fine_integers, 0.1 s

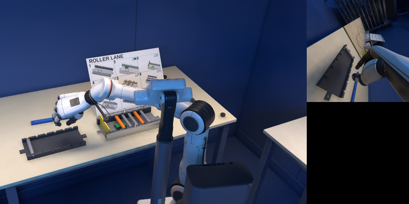R 416 496 109, 45 27 -85, -28 95 15, 8, tips 22 45 177, 22 87 178, 9 61 105, -14 57 94, -30 56 84. Base. Camera -850 386 1054, 81 -19 -55, -18 -98 7
41604,49563,10891,-3187,25975,3042,773,2155,4515,17693,2216,8688,17834,888,6148,10535,-1417,5711,9406,-3030,5550,8441,0,0,0

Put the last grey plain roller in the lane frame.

39899,54844,10830,-3222,25895,3261,774,2128,4482,17686,2153,8656,17844,887,6156,10467,-1428,5671,9336,-3001,5552,8425,-8,-1,0
